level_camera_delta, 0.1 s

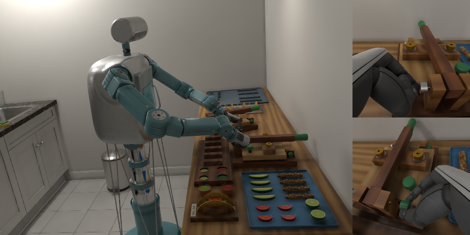R 222 620 1377, -12 67 73, 93 34 -15, 6, tips 15 32 124, 16 61 125, 6 45 63. L 243 628 1526, 2 74 -67, -99 -8 -11, 0, tips 21 -44 80, 17 -49 125, 6 -44 75. Base. Camera 734, -3 31 95, 99 11 0

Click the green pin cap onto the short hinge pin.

R501503508500501500494t501511497i501489496m500500500 L500500500t500500500i500500500m500501500 B500500500
